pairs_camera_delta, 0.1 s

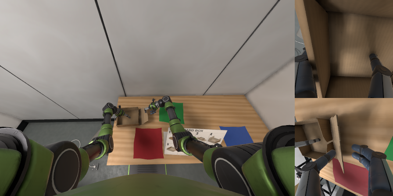R 12 138 964, -40 54 74, 91 16 38, 39, tips 0 -29 146, 12 28 146, -12 28 146. L -259 209 1025, 2 56 83, 100 -7 3, 126, tips 0 75 146, 12 -74 147, -12 -74 147. Base. Camera 979, 0 -56 -83

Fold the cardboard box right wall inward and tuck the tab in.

R: position x=+1 y=+0 z=+1 grip=+1 thumb thumb_x=+0 thumb_y=-1 thumb_z=+0 index index_x=+0 index_y=+0 index_z=+0 middle middle_x=+0 middle_y=+0 middle_z=+0 | L: position x=-1 y=+7 z=+7 rotation rx=-0.3 ry=+0.0 rz=+0.2 grip=-9 thumb thumb_x=+0 thumb_y=-11 thumb_z=+4 index index_x=+0 index_y=+6 index_z=+2 middle middle_x=+0 middle_y=+4 middle_z=+2 | base forward=+0 left=+0 turn_left=+0.0
